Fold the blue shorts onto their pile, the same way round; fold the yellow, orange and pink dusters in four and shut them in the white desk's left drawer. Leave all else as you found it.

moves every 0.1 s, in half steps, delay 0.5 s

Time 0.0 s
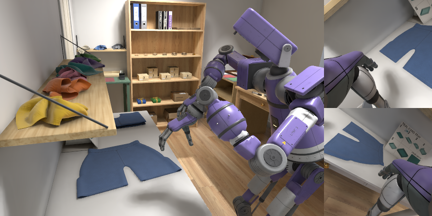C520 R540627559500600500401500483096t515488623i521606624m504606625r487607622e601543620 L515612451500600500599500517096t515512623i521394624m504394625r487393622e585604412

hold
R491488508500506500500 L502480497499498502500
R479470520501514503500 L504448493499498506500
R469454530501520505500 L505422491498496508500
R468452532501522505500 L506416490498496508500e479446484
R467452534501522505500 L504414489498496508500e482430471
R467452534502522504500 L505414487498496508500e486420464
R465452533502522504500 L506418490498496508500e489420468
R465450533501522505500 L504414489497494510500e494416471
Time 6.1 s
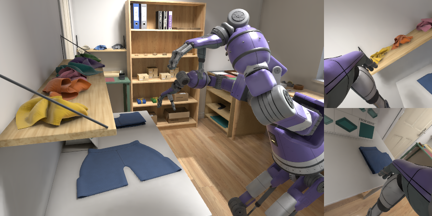C520 R507628598502600494413505549096t515488623i521606624m504606625r487607622e596588622 L519537438468594488588534532096t515512623i521394624m504394625r487393622e578555405

R479494352505456507500
R487486367506460510500e439518434
R492482387506464510500
R497482413505472507500
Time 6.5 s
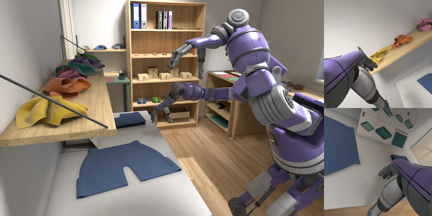C520 R500640569507599492402509519096t515488623i521606624m504606625r487607622e582608612 L519537438468594488588534532096t515512623i521394624m504394625r487393622e578555405

R499488437503482506500
R499492465501490503500
R501496487499494502500
L500500500
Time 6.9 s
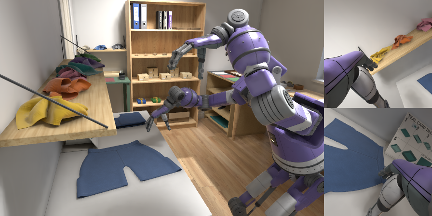C520 R496638538503600498401502485096t515488623i521606624m504606625r487607622e566617595 L519537438468594488588534532096t515512623i521394624m504394625r487393622e578555405

hold
R500500500
Rt500502501i500498501m500497500r500497500 L497506501t500498501i500502501m500503500r500503500
R498502499t500508501i500492501m500492500r500492500 L491536508502502497500t500492501i500508501m500508500r500508500e511504485
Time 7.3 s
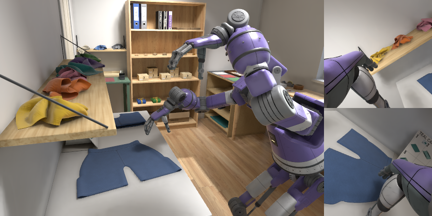C520 R495636529500600500403500476096t515488623i521606624m504606625r487607622e562618590 L519537438468594488588534532096t515512623i521394624m504394625r487393622e578555405

R496504500t500511501i500489501m500488500r500488500 L483568518501502494500t500489501i500511501m500512500r500512500e519508474
R496504500t500512500i500487500m500488500r500488500 L479588520502502492500t500488500i500513500m500512500r500512500e523506472
R496504500t500512500i500489500m500488500r500488500 L478592522503504490500t500488500i500511500m500512500r500512500e518508476
Rt500513500i500488500m500488500r500488500 L478592522505504491500t500487500i500512500m500512500r500512500e507518483
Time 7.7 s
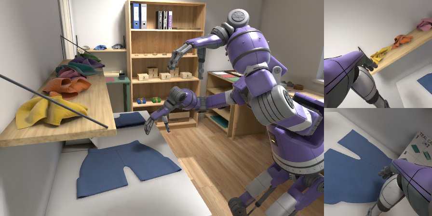C520 R495636530500600500403500476096t515488623i521605624m504606625r487606622e562618590 L519538438468594488588534532096t515512623i521395624m504394625r487394622e578555405

R497504498t500513500i500488500m500488500r500488500 L476594521503504490500t500487500i500512500m500512500r500512500e494532490
R496504500t500505500i500498500m500499500r500495500 L475592523503504490500t500495500i500502500m500501500r500506500
R496504500500502500500t501516499i500493500m500497500r500495500 L475590523503502490500t501484499i500507500m500503500r500505500
R496504500t500502500i500497500m500496500 L477592524502502492500t500498500i500503500m500504500
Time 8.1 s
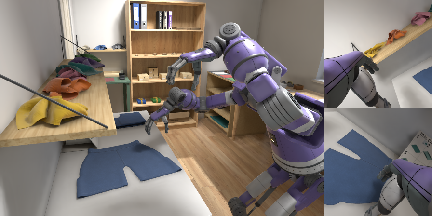C520 R495636529500600500403500476077t515501624i521592625m504593625r488593622e562618590 L516551441472595489590530531077t515499624i521408625m504407625r488406622e581556401

R497504498t500507500i500494500m500496500 L478590522502504492500t500492499i500507499m500505499
R497504498t501517496i500488498m500491498 L478592522504504493500t499504500i500500499m500503500
R496504500t500497500i500501500m500499500 L478592522505502491500i500499500m500501500e485540505
R496504500 L478592522503502490500e486536508
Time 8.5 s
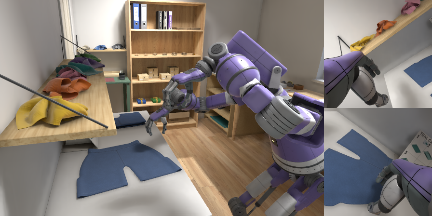C520 R494637529500600500403500476054t515514624i521582626m504584625r488582622e562618589 L511572446479597492593523530054t515486624i521418626m504416625r488419622e580564399

R496502500t499487502 L475590523502502492500e483534513
R496504500 L475590523502504492500
L476590521502504492500
R496502500 L476592521502502492500
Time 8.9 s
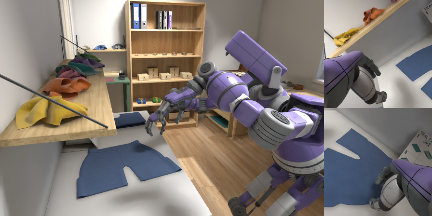C520 R493638529500600500403500477030t516528623i521571625m504576624r488579622e561618589 L507591451484599495595517528046t515483624i521423625m504421625r488421622e576573400

R497504498 L478590522504502493500
R497504498 L478590522504504493500
R498504499 L478592522502504492500
R496502500 L478592522503502490500
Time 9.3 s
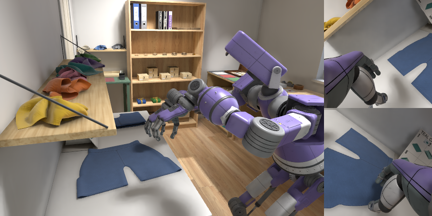C520 R492639529500600500403500477048t515515624i521578625m504579625r488579622e561619588 L502609456490599497596510526048t515484624i521422625m504421625r488421622e573581403

R496504500 L479584520502502492500
L486556513
hold
hold
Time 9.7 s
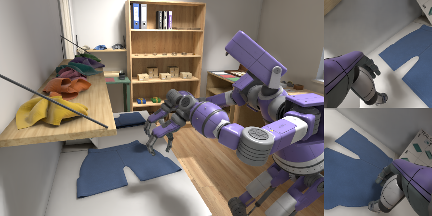C520 R492639529500600500403500477048t515515625i521578625m504579625r488579622e561619588 L498628460496600499597504524048t515484624i521422625m504422625r488421622e570590407

hold
hold
B506497502
L500500500 B517491506
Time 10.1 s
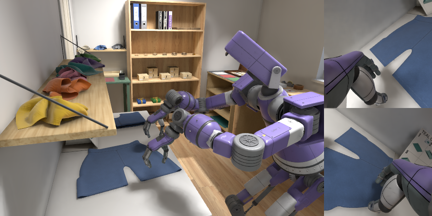C520 R491640529500600500403500477048t515515625i521578625m504579625r488579622e561619588 L495640463500600500597500523048t515484624i521422625m504422625r488421622e568596411

L497502501501500498500 B531485511
B542480515
B550476519
B556473521
B559471522
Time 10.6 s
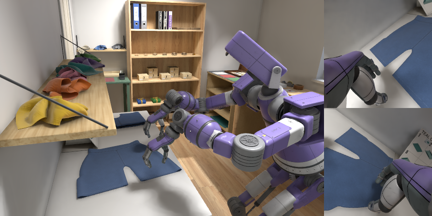C520 R490639528500600500403500476048t515515625i521578625m504579625r488579622e557619588 L494639463499600500597501524048t515484624i521422625m504422625r488421622e566596411

B559471521
B556473521
L500500500 B549477518
B538481515
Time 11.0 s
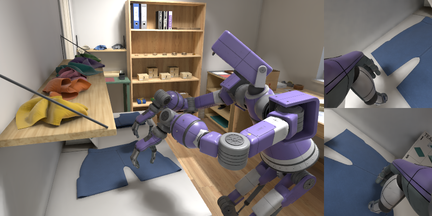C520 R470640527500600500404500472048t515515625i521578625m504579625r488579622e533619589 L477640461500600500596500528048t515484624i521422625m504422625r488421622e550596413

B527486510
B516492506
hold
hold
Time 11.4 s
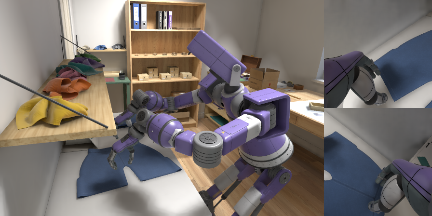C520 R443640523500600500406500466048t515515625i521578625m504579625r488579622e503619589 L454640458500600500594500534048t515484624i521422625m504422625r488421622e531596414

hold
hold
hold
hold
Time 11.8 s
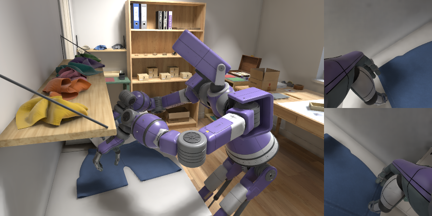C520 R431640521500600500407500464048t515515625i521578625m504579625r488579622e493619589 L444640457500600500593500536048t515484624i521422625m504422625r488421622e524596415

hold
R483510502500498500500 L480508491500498500500
R462520501500496500500 L457518482500496500500
R452526500500494500500 L443526479500496500500
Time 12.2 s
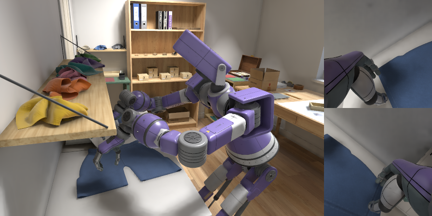C520 R432640521500600500407500464048t515515625i521578625m504579625r488579622e493619589 L445640457500600500593500536048t515484624i521422625m504422625r488421622e525596415

R453524501500494500500 L445524480500494500500
R455524502500494500500 L448522479499494502500
R457524503499494502500 L448522479499494502500
R461530503 L450528478
